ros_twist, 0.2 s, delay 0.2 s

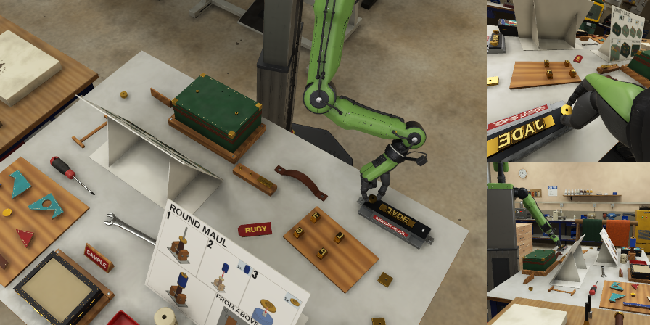R 289 -498 868, 14 -33 -93, -92 -40 0, 9, tips 16 30 124, 16 64 125, 6 45 62, -10 43 56. Base. Camera 139 -1359 2150, -16 56 -81, 96 27 -1

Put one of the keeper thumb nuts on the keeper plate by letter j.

twist: {linear: {x: -0.003, y: -0.004, z: 0.001}, angular: {x: 0.14, y: 0.18, z: 1.80}}
gripper: {position: 0.017}
thumb: {thumb_x: -0.003, thumb_y: -0.019, thumb_z: 0.001}
index: {index_x: -0.003, index_y: 0.017, index_z: 0.001}
middle: {middle_x: 0.000, middle_y: 0.000, middle_z: 0.000}
ring: {ring_x: 0.000, ring_y: 0.000, ring_z: 0.000}
cmd_vel: {linear: {x: 0.000, y: 0.000}, angular: {z: 0.00}}
